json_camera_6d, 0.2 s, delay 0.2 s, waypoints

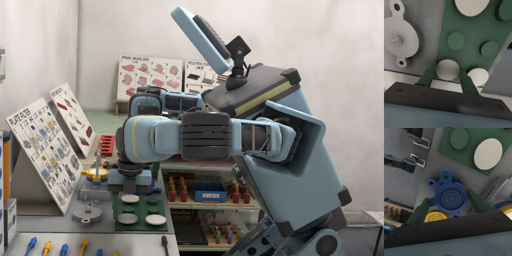R -161 163 1297, -9 98 20, -70 8 -71, 90. L -173 234 1053, -8 98 20, 99 5 16, 55. Base. Camera 484, 9 -98 -20
{"right": {"position": [-0.161, 0.163, 1.297], "rotation": [0.706, 0.205, -0.678, -0.702, 0.084, -0.707], "gripper": 0.090}, "left": {"position": [-0.173, 0.234, 1.053], "rotation": [-0.141, -0.212, 0.967, 0.986, 0.053, 0.156], "gripper": 0.055}, "base": [0.000, 0.000, 0.000]}

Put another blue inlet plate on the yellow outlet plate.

{"right": {"position": [-0.183, 0.128, 1.282], "rotation": [0.455, 0.221, -0.863, -0.886, 0.017, -0.463], "gripper": 0.080}, "left": {"position": [-0.174, 0.233, 1.053], "rotation": [-0.142, -0.214, 0.967, 0.986, 0.054, 0.157], "gripper": 0.052}, "base": [0.000, 0.000, 0.000]}
